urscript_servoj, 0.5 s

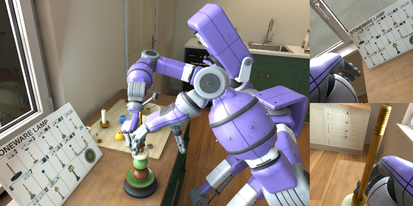R joints 136 43 -106 112 96 -39 38, 480 2 201, -24 30 -92, 79 61 0, 18, tips 14 30 124, 24 63 125, 6 63 126, -10 41 58. L joints 111 55 -36 109 83 -102 22, 493 229 362, 0 0 -100, -91 42 0, 96, tips 15 12 123, 21 -106 124, 4 -106 125, -13 -107 122. Torso joints 375. Base. Camera 675 669 722, -31 -84 -44, -94 34 3
servoj([2.3706, 0.7488, -1.8466, 1.9616, 1.6802, -0.6740, 0.6678]) # right
rq_move(207) # right
set_thumb([0.014, 0.030, 0.124]) # right
set_index([0.024, 0.063, 0.125]) # right
set_middle([0.006, 0.063, 0.126]) # right
set_ring([-0.010, 0.041, 0.058]) # right
servoj([1.9370, 0.9578, -0.6325, 1.9050, 1.4500, -1.7744, 0.3902]) # left
rq_move(0) # left
set_thumb([0.015, 0.012, 0.123]) # left
set_index([0.021, -0.106, 0.124]) # left
set_middle([0.004, -0.106, 0.125]) # left
set_ring([-0.013, -0.107, 0.122]) # left
set_torso([0.375])
set_base([0.000, 0.000, 0.0000])

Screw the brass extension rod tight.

servoj([2.4326, 0.6508, -1.8478, 2.2390, 0.9832, -1.1193, 2.0015]) # right
rq_move(246) # right
set_thumb([0.017, 0.044, 0.119]) # right
set_index([0.023, 0.055, 0.123]) # right
set_middle([0.006, 0.057, 0.123]) # right
set_ring([-0.010, 0.042, 0.056]) # right
servoj([1.9483, 0.9547, -0.6310, 1.8995, 1.4524, -1.7819, 0.3894]) # left
set_torso([0.372])
